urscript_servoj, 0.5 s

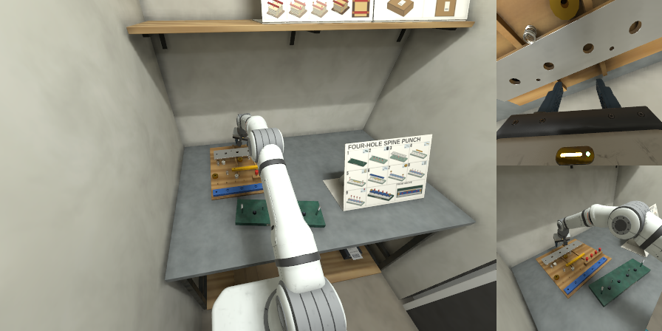R joints -1 63 50 -1 40 20, 892 16 70, 46 0 -89, 28 95 15, 56. Torso joints 434. Base. Camera 6 136 692, 73 -13 -67, -17 -98 0
servoj([-0.0221, 1.0916, 0.8727, -0.0141, 0.6967, 0.3518])
rq_move(124)
set_torso([0.434])
set_base([0.000, 0.000, 0.0000])

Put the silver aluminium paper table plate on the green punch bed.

servoj([-0.0214, 1.1947, 0.6019, -0.0093, 1.0881, 1.1294])
rq_move(42)
